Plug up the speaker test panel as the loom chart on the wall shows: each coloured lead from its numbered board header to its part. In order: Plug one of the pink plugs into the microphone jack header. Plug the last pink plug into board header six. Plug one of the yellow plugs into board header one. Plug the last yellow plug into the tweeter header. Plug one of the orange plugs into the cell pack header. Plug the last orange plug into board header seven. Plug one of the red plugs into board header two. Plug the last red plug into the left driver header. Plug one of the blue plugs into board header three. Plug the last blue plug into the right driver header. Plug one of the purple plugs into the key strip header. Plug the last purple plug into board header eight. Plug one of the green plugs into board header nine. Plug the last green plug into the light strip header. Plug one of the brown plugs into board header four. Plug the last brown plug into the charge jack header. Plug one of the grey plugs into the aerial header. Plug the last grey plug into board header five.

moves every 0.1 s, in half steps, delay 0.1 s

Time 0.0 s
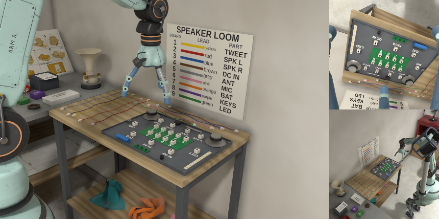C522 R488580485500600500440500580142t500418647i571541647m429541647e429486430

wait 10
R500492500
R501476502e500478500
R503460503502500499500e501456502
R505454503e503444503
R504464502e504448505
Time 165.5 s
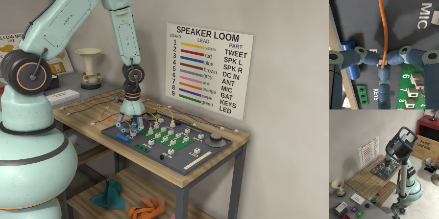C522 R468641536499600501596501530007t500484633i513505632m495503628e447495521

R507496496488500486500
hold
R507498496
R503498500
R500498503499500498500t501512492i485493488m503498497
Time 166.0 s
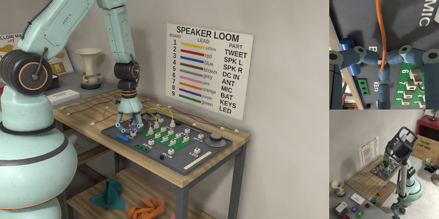C522 R468640536506600494595496530008t500484634i513504632m495503628e445495523

R498496504
R500492503
R502490499505500506500t501511493i484491487
R503488497513500512500t501508495i488493491m500499500
R505490496511500509500t501508494i487492489m501498499
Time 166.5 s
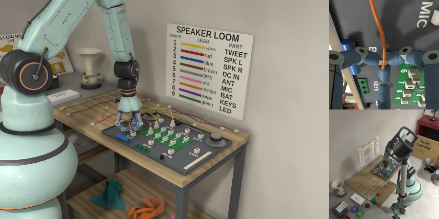C522 R468639537503600497595498530007t500486633i512506632m494504628e445494521

R506492495t501507495i489493491m500499500
R506496495m501499499
R505498496m502499499
R503500497
hold
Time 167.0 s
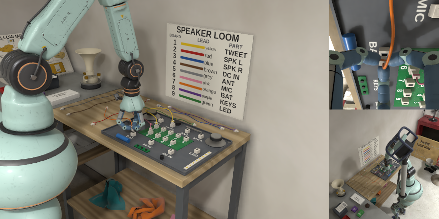C522 R469637536501600500596499530007t500486632i511507632m493504629e446493519

hold
Rt500506496m503499498
R502500499504498505500t500508495i488491490m506498496
R503502497513492512500i488491489m507497495
R505504496520488517500
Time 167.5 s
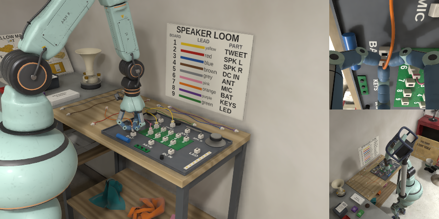C522 R469637536498600502595501531007t500486632i511507632m493504629e448493517

R504506499523486520500
R504506502520488517500m507497495
R504506502
hold
hold
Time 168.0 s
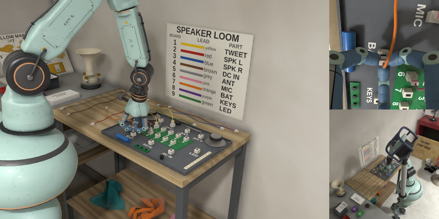C522 R470639536484597516591508540007t500486632i511507632m493504628e454496514

hold
hold
R497502500500506500500
R497502500500510500500
R499504498i488492490m508497494
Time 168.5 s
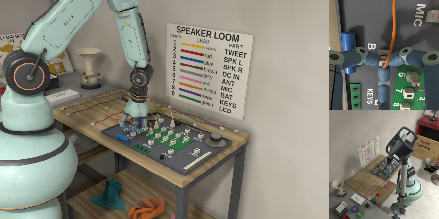C522 R469639536485597517593508536007t500486632i511506632m494504628e454496514

R500504500500502500500
R500506500500502500500
R500506500t500509494i486491489m509496493
R503508500t500510493i484490487m510496492
R503510500t500512492i483490485m512495490
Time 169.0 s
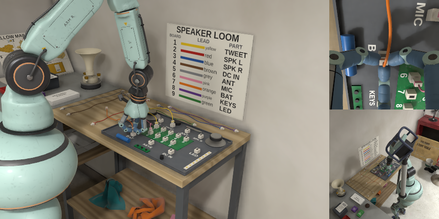C522 R469640536485597517593508535007t500486632i512506632m494504627e454497514

R502510499i482490485m511495491
R502512496
Rm509496494
R503508497m506498498
R503508500
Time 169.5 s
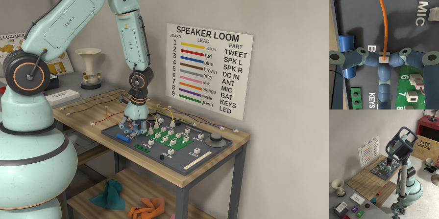C522 R469641536485597517593508535002t500487631i510507631m499502623e455498514

R502508499m504499500
hold
R502510499i484488485m503499501
hold
Rm502500503
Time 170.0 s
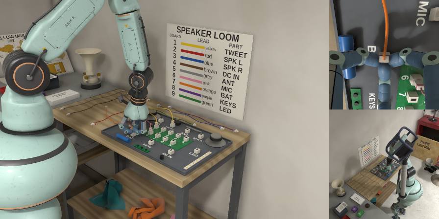C522 R469642536485597517593508535002t500487631i510507631m499501622e455498515

hold
hold
R494492508496502495500t501509494i486489487m500501505
R482478519489504491500m498502506
R471480525484504488500t501507495i489490490m496503507
R467492526481504484500i490490490m495504507
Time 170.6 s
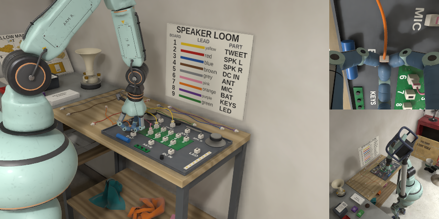C522 R466639539491599511595505532002t500487632i509508631m498502624e449494518

R467500529481504484500t500506495i491490490
R465508533484504485500t500504497i492491491m497504504
R467518532487504488500i495491494m499499499
R474528522491504492500t500503499i498494498m499499499
R488534510
